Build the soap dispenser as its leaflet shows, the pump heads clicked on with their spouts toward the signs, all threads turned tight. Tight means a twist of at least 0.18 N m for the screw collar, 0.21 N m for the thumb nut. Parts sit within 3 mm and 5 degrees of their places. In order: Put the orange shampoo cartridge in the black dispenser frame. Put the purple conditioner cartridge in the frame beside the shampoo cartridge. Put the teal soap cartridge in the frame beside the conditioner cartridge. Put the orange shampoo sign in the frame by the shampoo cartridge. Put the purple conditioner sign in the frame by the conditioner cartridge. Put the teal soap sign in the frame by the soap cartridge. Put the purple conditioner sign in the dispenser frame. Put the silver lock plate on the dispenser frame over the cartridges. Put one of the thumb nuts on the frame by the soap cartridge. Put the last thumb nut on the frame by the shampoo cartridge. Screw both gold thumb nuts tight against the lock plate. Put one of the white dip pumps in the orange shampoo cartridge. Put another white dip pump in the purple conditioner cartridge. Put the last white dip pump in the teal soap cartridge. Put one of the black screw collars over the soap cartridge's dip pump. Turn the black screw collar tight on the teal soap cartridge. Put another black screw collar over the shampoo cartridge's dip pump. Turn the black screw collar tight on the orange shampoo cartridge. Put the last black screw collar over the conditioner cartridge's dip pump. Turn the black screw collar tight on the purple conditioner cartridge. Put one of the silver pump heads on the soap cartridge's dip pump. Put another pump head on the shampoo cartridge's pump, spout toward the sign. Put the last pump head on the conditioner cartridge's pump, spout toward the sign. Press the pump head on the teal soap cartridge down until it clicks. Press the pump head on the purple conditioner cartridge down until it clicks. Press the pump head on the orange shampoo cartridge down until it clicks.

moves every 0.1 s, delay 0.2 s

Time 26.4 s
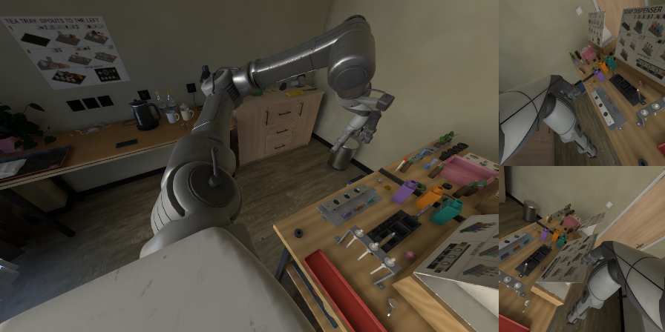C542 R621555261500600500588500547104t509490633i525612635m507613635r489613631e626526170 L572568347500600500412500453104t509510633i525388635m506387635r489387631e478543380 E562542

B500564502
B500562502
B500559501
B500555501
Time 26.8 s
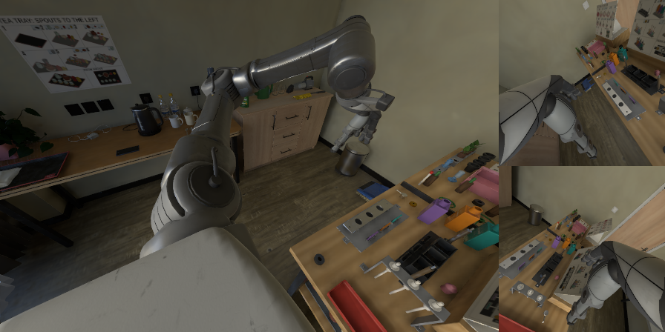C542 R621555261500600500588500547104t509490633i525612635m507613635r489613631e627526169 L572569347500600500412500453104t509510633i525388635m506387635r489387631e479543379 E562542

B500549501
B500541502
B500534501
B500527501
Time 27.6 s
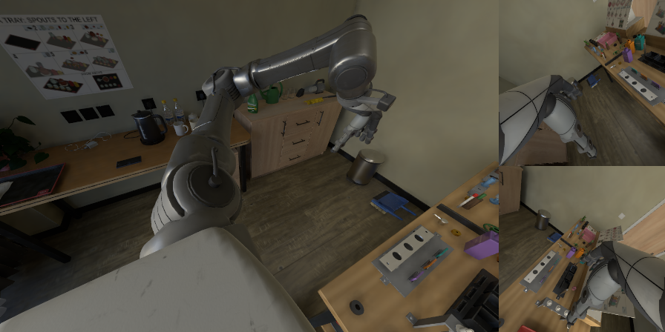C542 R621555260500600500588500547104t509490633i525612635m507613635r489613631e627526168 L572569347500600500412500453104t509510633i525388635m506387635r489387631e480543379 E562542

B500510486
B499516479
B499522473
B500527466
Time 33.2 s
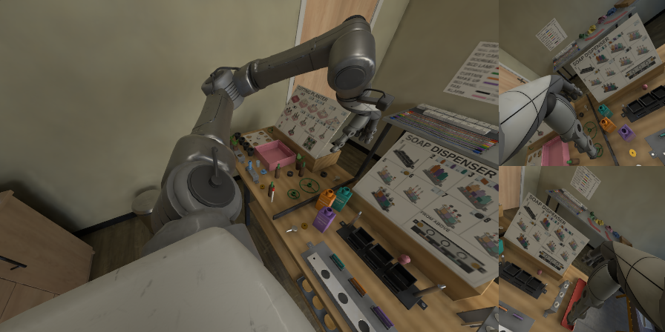C542 R621555261500600500588500547104t509490633i525612635m507613635r489613631e626526169 L572568347500600500412500453104t509510633i525388635m506387635r489387631e478543380 E562542

B507563500
B506560500
B506557500
B506553500
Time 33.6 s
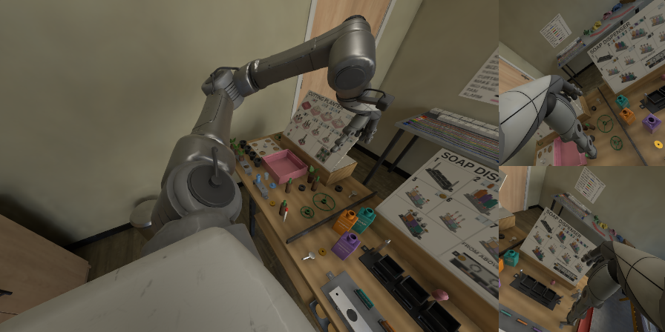C542 R621555261500600500588500547104t509490633i525612635m507613635r489613631e627526169 L572569347500600500412500453104t509510633i525388635m506387635r489387631e479543379 E562542

B505547500
B504543500
B504537500
B504531499
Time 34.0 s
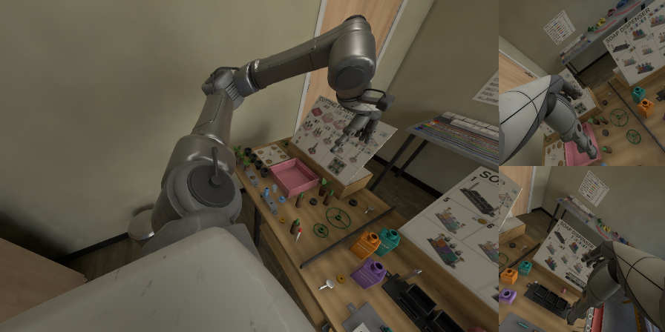C542 R621555260500600500588500547104t509490633i525612635m507613635r489613631e627526168 L572569347500600500412500453104t509510633i525388635m506387635r489387631e479543379 E562542

B503525500
B502519500
B501513500
hold
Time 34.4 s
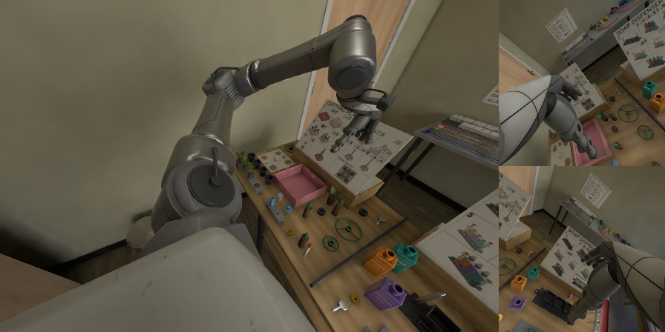C542 R621555260500600500588500547104t509490633i525612635m507613635r489613631e627526168 L572569347500600500412500453104t509510633i525388635m506387635r489387631e479543379 E562542

hold
hold
hold
hold
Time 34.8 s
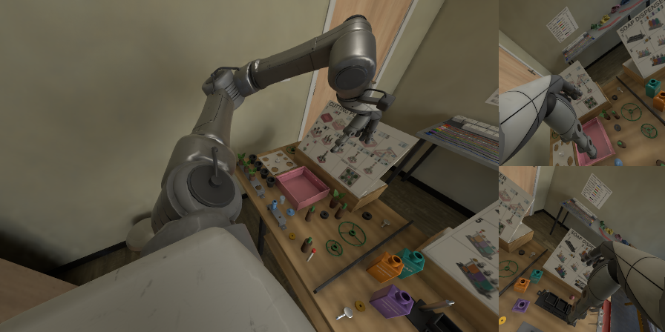C542 R621555260500600500588500547104t509490633i525612635m507613635r489613631e627526168 L572569347500600500412500453104t509510633i525388635m506387635r489387631e479543379 E562542

hold
hold
hold
hold
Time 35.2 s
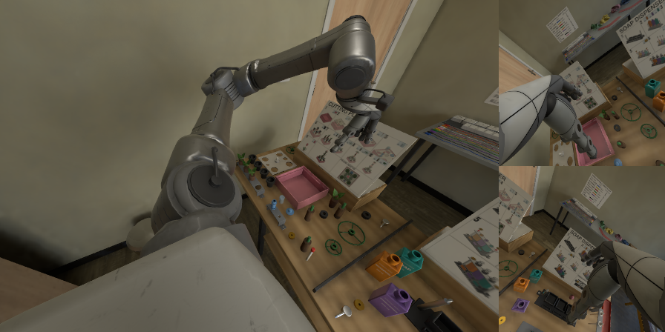C542 R621555261500600500588500547104t509490633i525612635m507613635r489613631e626526169 L572569347500600500412500453104t509510633i525388635m506387635r489387631e478543380 E562542

hold
E488501
E463504
E429509
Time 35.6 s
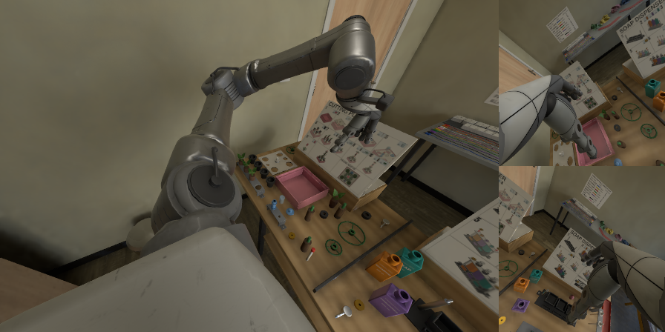C542 R621555261500600500588500547104t509490633i525612635m507613635r489613631e626526169 L572569347500600500412500453104t509510633i525388635m506387635r489387631e479543380 E562542

E397513
E372517
E358518
E357519
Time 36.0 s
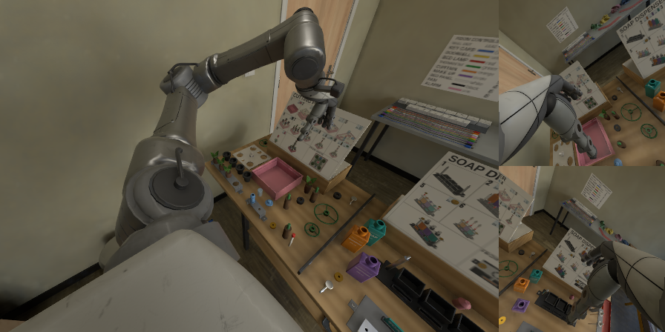C544 R610554289500600500575500566104t509490633i525612635m507613635r489613631e637526202 L542568362500600500425500434104t509510633i525388635m506387635r489387631e443542371 E548544

E371517
E396513
E431509
hold
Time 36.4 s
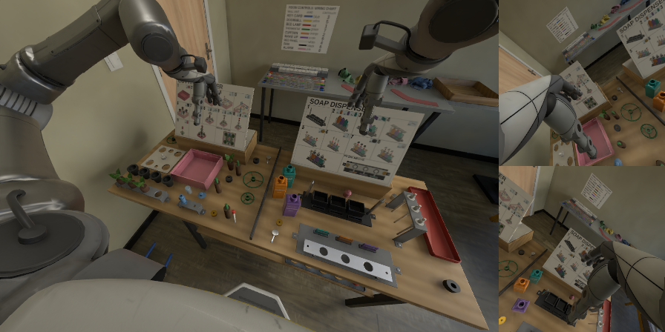C548 R556553342500600500524500597104t509490633i525612635m507613635r489613631e628524285 L459566364500600500475500403104t509510633i525388635m506387635r489387631e373541316 E514548

hold
hold
hold
hold
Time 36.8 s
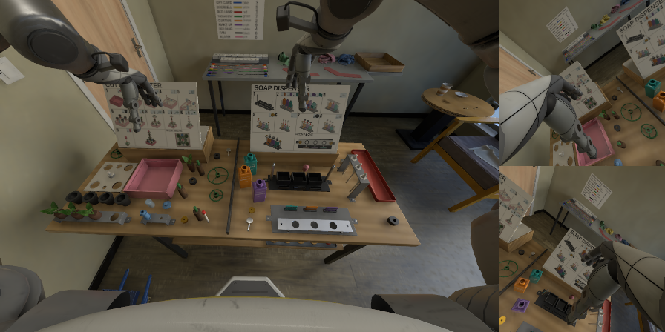C550 R528552353500600500501500600104t509490633i525612635m507613635r489613631e611524314 L429566351500600500499500400104t509510633i525388635m506387635r489387631e356540284 E500550

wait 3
Rr499489501
Rr499455493
Ri501500500r500436468
Rr501445443
Rr502474449
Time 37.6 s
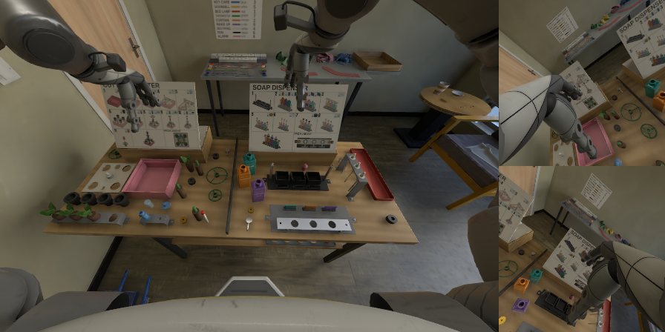C550 R528552353500600500501500600104t509490633i525612635m507613635r488597632e611523315 L428566351500600500499500400104t509510633i525388635m506387635r489387631e356540284 E500550

hold
hold
R500501499t500502501i500499500r500500497
R494508501t501506501i500496501m500496500
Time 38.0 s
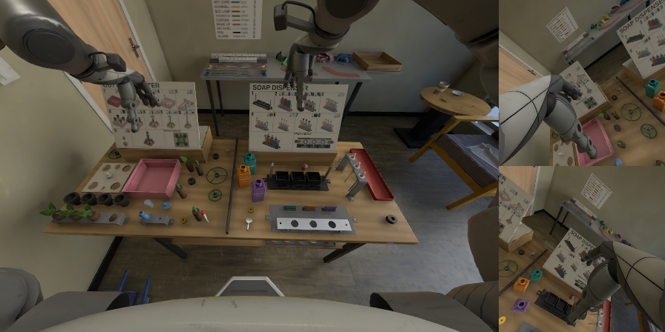C550 R528552353500600500501500600104t509490633i526612635m507613635r489543574e611523315 L428566351500600500499500400104t509510633i525388635m506387635r489387631e356540284 E500550

R486517503t501509501i500493501m500493500
R475528506t502510500i500490500m500490500
R467538508t501507500i500489500m500489500
R462544509i500491499m500489500
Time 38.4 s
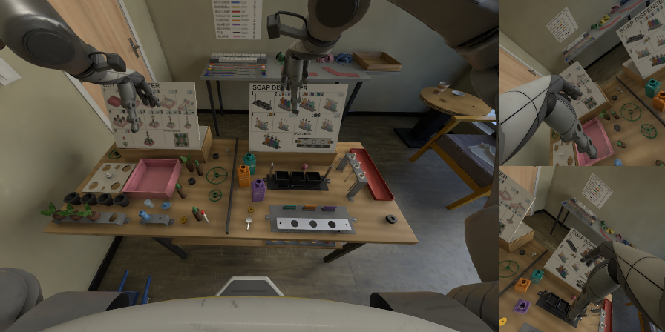C550 R525556354500600500501500600098t509494634i526608636m506609635r489543571e608525317 L428565351500600500499500400104t509510633i525388635m506387635r489387631e355540284 E500550

R462547509t500502499i500491500m500489500
R464549508t501506500i500490500m500489500
R466550508t501509500i500489500m500489500
R470552507t502510500i500490500m500490500
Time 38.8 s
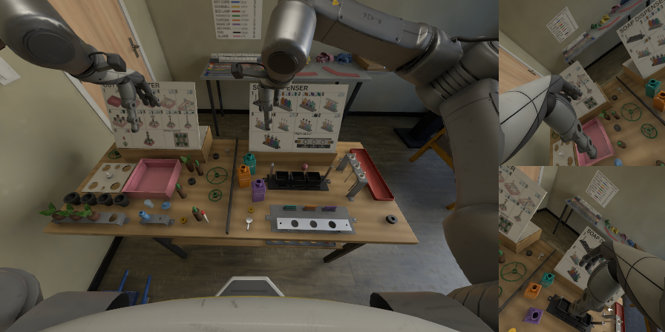C550 R509574358501600499501501600077t511502634i526595635m506596635r489543571e595534326 L428566351500600500499500400104t509510633i525388635m506387635r489387631e356540284 E500550

R474555506t502509500i500496500m500495500e475537508 Le501502502
R482558504t502510500i500497500m500496500e482541504
R490560502t500505499i500495499m500496499
R496559500t502525495i499485497m500486496r500501497
